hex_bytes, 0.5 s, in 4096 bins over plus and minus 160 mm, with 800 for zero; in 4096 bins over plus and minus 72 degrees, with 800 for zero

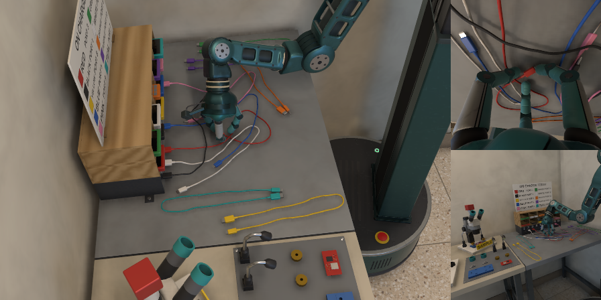R -70 1041 891, 3 100 1, 10 -2 100, 29, tips 0 -20 152, 25 14 153, -17 10 153. Base. Camera 1058, -5 78 62, 100 6 0

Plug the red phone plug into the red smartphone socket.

800800800800800800CC28008008007FA7F680D800800800800800800
